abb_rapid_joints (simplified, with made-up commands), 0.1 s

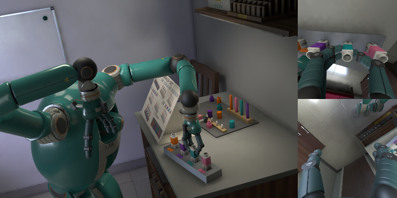R joints 30 125 19 119 135 -96 -47, 307 -314 346, 0 0 -100, 0 100 0, 126, tips 0 -75 146, 12 74 147, -12 74 147. L joints 106 48 -86 98 -85 78 36, 480 76 90, -1 0 -100, 80 -59 -1, 21, tips 0 20 145, 12 -19 146, -12 -19 146. Torso joints 442. Base. Camera 861 -1082 832, -40 84 -37, 92 37 -14
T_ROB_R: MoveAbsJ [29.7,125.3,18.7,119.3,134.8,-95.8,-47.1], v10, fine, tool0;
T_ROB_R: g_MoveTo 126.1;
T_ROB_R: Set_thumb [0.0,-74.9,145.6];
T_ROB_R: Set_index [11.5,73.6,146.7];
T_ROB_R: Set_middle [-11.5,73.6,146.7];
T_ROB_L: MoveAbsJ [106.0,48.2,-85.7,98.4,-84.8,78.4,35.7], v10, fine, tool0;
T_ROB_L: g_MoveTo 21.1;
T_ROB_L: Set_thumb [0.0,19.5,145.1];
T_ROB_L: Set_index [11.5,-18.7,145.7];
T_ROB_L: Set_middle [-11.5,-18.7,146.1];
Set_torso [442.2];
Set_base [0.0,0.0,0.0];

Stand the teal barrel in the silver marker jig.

T_ROB_L: MoveAbsJ [105.9,48.1,-85.8,98.4,-84.9,78.3,35.7], v20, fine, tool0;
T_ROB_L: g_MoveTo 6.0;
T_ROB_L: Set_thumb [0.0,15.4,144.0];
T_ROB_L: Set_index [11.5,-15.6,145.2];
T_ROB_L: Set_middle [-11.5,-16.0,145.2];
Set_base [-0.1,0.1,0.0];
